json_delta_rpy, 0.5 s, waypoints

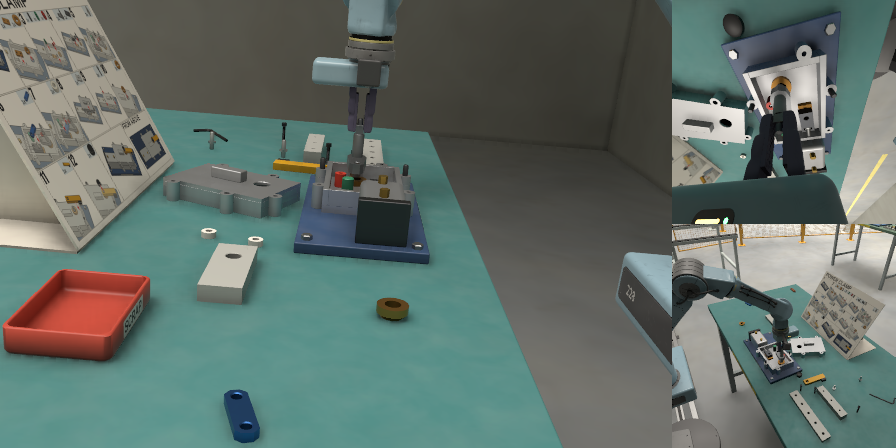R 557 -185 114, 0 0 -100, -100 -1 0, 10. Base. Camera 571 902 317, 1 -95 -31, -100 -4 8

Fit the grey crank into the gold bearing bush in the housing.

{"arm": {"position": {"x": 0.0, "y": -0.1, "z": -7.5}, "rotation": {"roll": 0.1, "pitch": 0.2, "yaw": 0.0}, "grip": 0.01}, "base": {"forward": 0.0, "left": 0.2, "turn_left": 0.0}}
